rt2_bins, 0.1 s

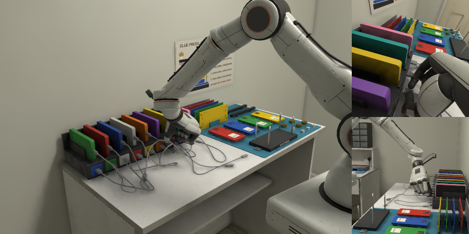R 733 98 27, 39 7 -92, 8 -100 -4, 1, tips 24 49 155, 26 80 158, 10 64 89, -14 62 78, -32 60 71. Base. Camera -288 748 572, 79 -51 -34, -55 -84 -2

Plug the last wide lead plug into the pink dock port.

0 128 128 128 128 128 128 255 128 130 126 128 126 126 128 128 128 128 128 128 128 128 128 128 128 128
